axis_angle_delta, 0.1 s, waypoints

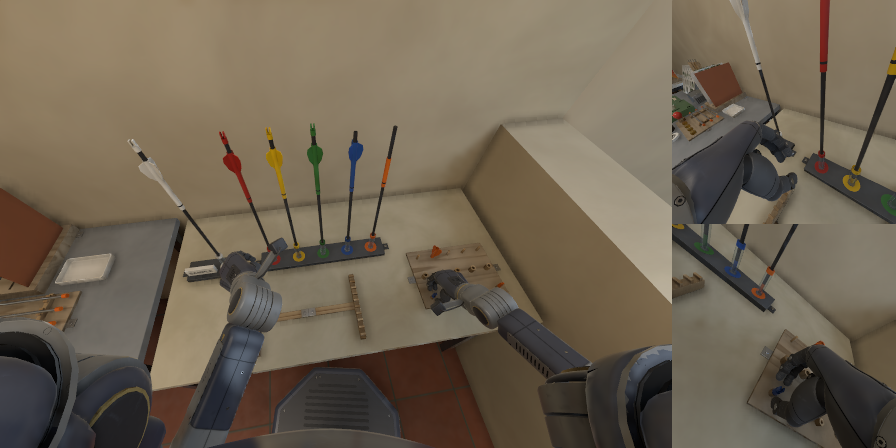R 399 -291 44, 0 0 -100, 98 19 0, 24, tips 15 28 124, 24 67 126, 7 66 125, -10 40 66, -21 39 60. L 386 213 217, 45 -10 -89, -42 -90 -11, 22, tips 16 -28 125, 24 -66 125, 7 -65 126, -10 -40 66, -21 -39 60. Base. Camera 105 2 790, 59 2 -81, 4 -100 0

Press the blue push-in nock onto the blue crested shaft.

right position: 0.0 0.0 -0.8; rotation: -0.92 -0.40 -0.03 0.2; gripper: 2.4; thumb: 0.0 0.0 0.0; index: -0.1 0.0 0.0; middle: 0.0 0.1 0.0; ring: 0.0 0.0 0.0; little: 0.0 0.0 0.0
left position: 0.0 0.1 0.0; rotation: -0.58 0.81 -0.01 0.6; gripper: 2.3; thumb: 0.0 0.0 0.0; index: 0.0 -0.1 0.0; middle: -0.1 -0.1 0.0; ring: 0.0 0.0 0.0; little: 0.1 0.0 -0.1
base: 0.0 0.1 0.0
